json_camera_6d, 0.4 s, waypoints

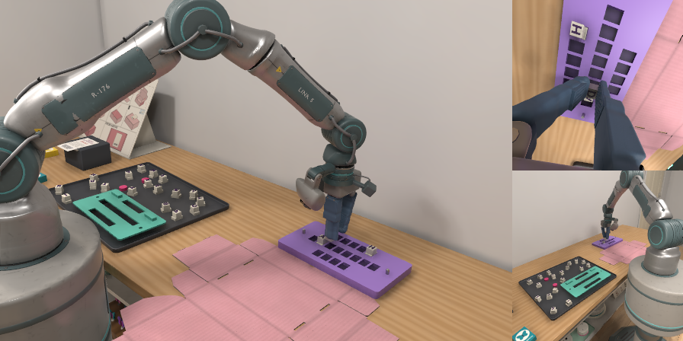R 179 145 1087, -3 92 38, -71 25 -66, 15. Base. Camera 1371, 2 -92 -38
{"arm": {"position": [0.179, 0.145, 1.087], "rotation": [0.703, 0.289, -0.650, -0.710, 0.251, -0.658], "gripper": 0.015}, "base": [0.000, 0.000, 0.000]}

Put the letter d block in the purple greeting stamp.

{"arm": {"position": [0.178, 0.144, 1.089], "rotation": [0.703, 0.289, -0.650, -0.711, 0.251, -0.657], "gripper": 0.000}, "base": [0.000, 0.000, 0.000]}
